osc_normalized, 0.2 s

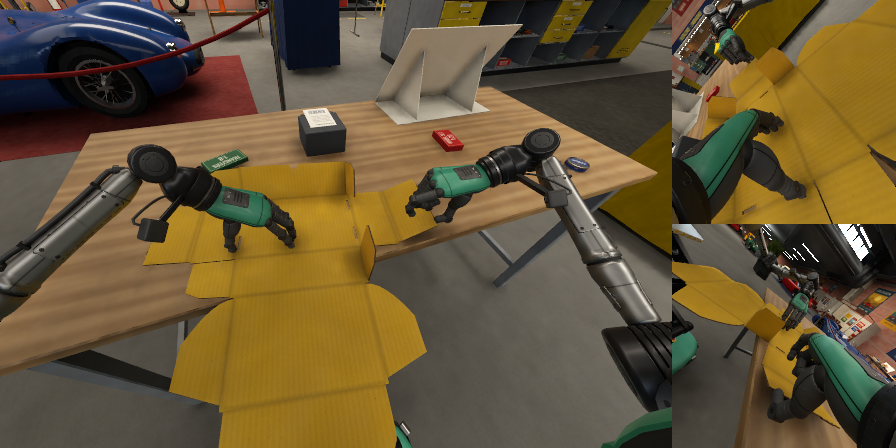R 490 -251 828, 1 38 -93, 0 93 38, 32, tips 18 14 108, 15 80 110, 6 43 74, -10 40 66, -21 39 59. L 487 79 796, 2 -3 -100, 0 100 -3, 96, tips 15 9 123, 21 -105 124, 4 -105 126, -13 -107 122, -28 -104 102. Base. Head -9 35. Camera 186 -14 1192, 64 -12 -76, -15 -99 3

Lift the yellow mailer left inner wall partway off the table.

[0.001, 0.047, 0.095, 0.144, 0.005, -0.006, 0.45, 0.000, 0.000, 0.000, 0.000, 0.000, 0.000, 0.000, 0.000, 0.000, 0.000, 0.000, 0.000, 0.000, 0.000, 0.000, 0.000, 0.000, 0.000, 0.000, 0.000, 0.000, -1.00, 0.000, 0.007, 0.000, 0.000, 0.000, 0.000, -0.002, -0.004, -0.007, 0.000, 0.000, 0.000, 0.000, 0.000, 0.000, 0.000, 0.002, 0.001, 0.000, 0.000]
